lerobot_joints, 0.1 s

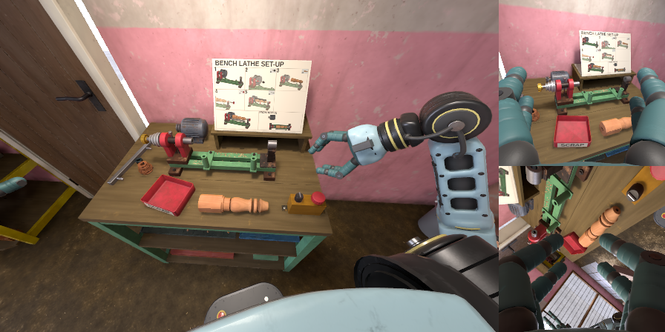R joints -10 48 45 141 -84 99 18, 355 -282 274, 45 50 -74, -82 -11 -56, 36, tips 19 -26 131, 19 26 131, -19 26 131, -19 -26 131. L joints -14 38 59 138 109 -69 74, 387 308 406, 77 -63 -8, -63 -77 11, 112, tips 19 66 131, 19 -66 131, -19 -66 131, -19 66 131. Torso joints 690. Base. Head -16 49. Camera 126 -22 587, 62 -18 -76, -28 -96 0
{"right_j1.pos": -9.7, "right_j2.pos": 48.4, "right_j3.pos": 44.6, "right_j4.pos": 140.7, "right_j5.pos": -84.3, "right_j6.pos": 99.2, "right_j7.pos": 18.1, "right_grip.pos": 33, "right_thumb_x.pos": 18.6, "right_thumb_y.pos": -26.5, "right_thumb_z.pos": 130.8, "right_index_x.pos": 18.6, "right_index_y.pos": 26.1, "right_index_z.pos": 130.9, "right_middle_x.pos": -18.6, "right_middle_y.pos": 26.1, "right_middle_z.pos": 130.9, "right_ring_x.pos": -18.6, "right_ring_y.pos": -26.1, "right_ring_z.pos": 130.9, "left_j1.pos": -13.8, "left_j2.pos": 37.7, "left_j3.pos": 58.7, "left_j4.pos": 138.2, "left_j5.pos": 108.5, "left_j6.pos": -68.5, "left_j7.pos": 74.1, "left_grip.pos": 100, "left_thumb_x.pos": 18.6, "left_thumb_y.pos": 66.1, "left_thumb_z.pos": 131.0, "left_index_x.pos": 18.6, "left_index_y.pos": -66.2, "left_index_z.pos": 131.0, "left_middle_x.pos": -18.6, "left_middle_y.pos": -66.2, "left_middle_z.pos": 131.0, "left_ring_x.pos": -18.6, "left_ring_y.pos": 66.2, "left_ring_z.pos": 131.0, "t1.pos": 689.9, "forward.pos": 0.0, "left.pos": 0.0, "turn_left.pos": 0.0, "pan.pos": -16.5, "tilt.pos": 49.3}

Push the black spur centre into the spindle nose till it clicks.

{"right_j1.pos": -17.5, "right_j2.pos": 44.7, "right_j3.pos": 46.4, "right_j4.pos": 138.2, "right_j5.pos": -85.1, "right_j6.pos": 98.7, "right_j7.pos": 22.0, "right_grip.pos": 33, "right_thumb_x.pos": 18.6, "right_thumb_y.pos": -26.7, "right_thumb_z.pos": 130.8, "right_index_x.pos": 18.6, "right_index_y.pos": 26.4, "right_index_z.pos": 131.0, "right_middle_x.pos": -18.6, "right_middle_y.pos": 26.4, "right_middle_z.pos": 131.0, "right_ring_x.pos": -18.6, "right_ring_y.pos": -26.4, "right_ring_z.pos": 131.0, "left_j1.pos": -13.8, "left_j2.pos": 37.7, "left_j3.pos": 58.7, "left_j4.pos": 138.2, "left_j5.pos": 108.5, "left_j6.pos": -68.5, "left_j7.pos": 74.1, "left_grip.pos": 100, "left_thumb_x.pos": 18.6, "left_thumb_y.pos": 66.1, "left_thumb_z.pos": 131.0, "left_index_x.pos": 18.6, "left_index_y.pos": -66.2, "left_index_z.pos": 131.0, "left_middle_x.pos": -18.6, "left_middle_y.pos": -66.2, "left_middle_z.pos": 131.0, "left_ring_x.pos": -18.6, "left_ring_y.pos": 66.2, "left_ring_z.pos": 131.0, "t1.pos": 689.9, "forward.pos": 0.1, "left.pos": 0.0, "turn_left.pos": 0.0, "pan.pos": -16.5, "tilt.pos": 49.3}
